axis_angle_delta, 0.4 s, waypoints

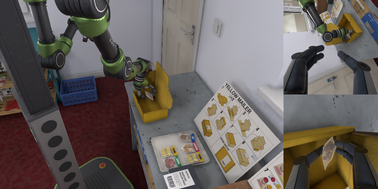R 516 13 51, 43 -17 -89, 83 -31 46, 22, tips 0 -20 144, 12 19 145, -12 20 146. L 388 237 356, 36 -84 -42, -2 44 -90, 34, tips 0 26 145, 12 -25 147, -12 -25 147. Base. Camera -201 -859 977, 47 62 -63, 79 -62 -3

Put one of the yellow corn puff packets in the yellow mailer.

right position: -1.6 0.6 4.3; rotation: 0.31 0.94 0.14 0.3; gripper: 2.8; thumb: 0.0 -0.4 0.1; index: 0.0 0.4 0.1; middle: 0.0 0.1 0.0
left position: -0.1 0.0 0.0; rotation: 0.93 -0.34 0.17 0.1; gripper: 3.4; thumb: 0.0 0.0 0.0; index: 0.0 0.1 0.0; middle: 0.0 0.1 -0.1
base: 0.0 0.0 0.0
